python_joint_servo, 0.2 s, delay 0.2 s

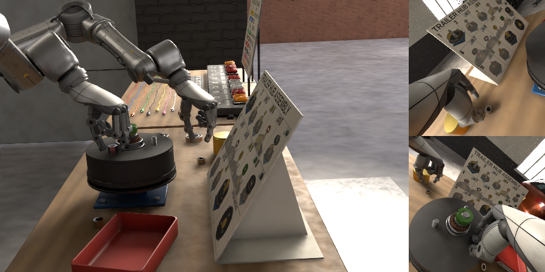R joints 116 51 -99 132 72 -77 118, 563 -45 141, -1 1 -100, 98 -18 -1, 14, tips 15 29 134, 17 72 135, 7 47 80, -11 43 71. L joints 101 61 -104 98 86 -36 36, 749 188 79, 0 -1 -100, -87 49 0, 17, tips 15 -27 134, 16 -74 135, 7 -47 80, -11 -43 71. Torso joints 543. Base. Camera 789 -1104 487, -2 95 -30, 100 1 -4
right.servo_j([2.022, 0.892, -1.730, 2.295, 1.253, -1.337, 2.066])
right.gripper.move(0.014)
right.move_thumb(0.015, 0.029, 0.134)
right.move_index(0.017, 0.072, 0.135)
right.move_middle(0.007, 0.047, 0.080)
right.move_ring(-0.011, 0.043, 0.071)
left.servo_j([1.760, 1.056, -1.816, 1.718, 1.493, -0.620, 0.626])
left.gripper.move(0.017)
left.move_thumb(0.015, -0.027, 0.134)
left.move_index(0.016, -0.074, 0.135)
left.move_middle(0.007, -0.047, 0.080)
left.move_ring(-0.011, -0.043, 0.071)
torso.move(0.543)
base.move(0.000, 0.000, 0.000)

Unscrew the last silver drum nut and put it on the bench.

right.servo_j([2.112, 0.641, -1.731, 2.021, 1.756, -1.673, 2.717])
right.gripper.move(0.009)
right.move_thumb(0.016, 0.033, 0.134)
right.move_index(0.017, 0.067, 0.135)
right.move_middle(0.006, 0.046, 0.079)
right.move_ring(-0.011, 0.043, 0.072)
left.servo_j([1.758, 1.056, -1.817, 1.718, 1.490, -0.618, 0.629])
torso.move(0.544)
